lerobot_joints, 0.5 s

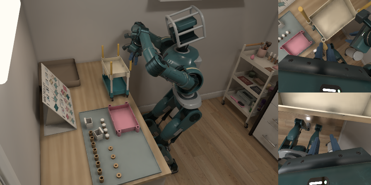R joints 107 58 -82 134 -69 99 49, 302 -197 223, 1 0 -100, 48 -88 0, 34. L joints 124 18 -82 105 -69 84 51, 354 -39 350, 25 -24 -94, -66 -75 2, 13. Torso joints 345. Base. Camera 604 1201 1049, -20 -76 -61, -98 20 7
{"right_j1.pos": 107.0, "right_j2.pos": 58.2, "right_j3.pos": -82.4, "right_j4.pos": 134.0, "right_j5.pos": -68.6, "right_j6.pos": 99.0, "right_j7.pos": 49.2, "right_grip.pos": 31, "left_j1.pos": 124.1, "left_j2.pos": 18.1, "left_j3.pos": -81.7, "left_j4.pos": 105.2, "left_j5.pos": -68.6, "left_j6.pos": 84.4, "left_j7.pos": 50.6, "left_grip.pos": 12, "t1.pos": 344.7, "forward.pos": 0.0, "left.pos": 0.0, "turn_left.pos": 0.0}

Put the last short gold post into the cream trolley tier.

{"right_j1.pos": 107.0, "right_j2.pos": 58.2, "right_j3.pos": -82.4, "right_j4.pos": 134.0, "right_j5.pos": -68.6, "right_j6.pos": 99.0, "right_j7.pos": 49.2, "right_grip.pos": 31, "left_j1.pos": 122.8, "left_j2.pos": 16.7, "left_j3.pos": -83.2, "left_j4.pos": 104.5, "left_j5.pos": -70.8, "left_j6.pos": 83.0, "left_j7.pos": 50.6, "left_grip.pos": 0, "t1.pos": 344.7, "forward.pos": -0.2, "left.pos": -0.1, "turn_left.pos": 0.0}
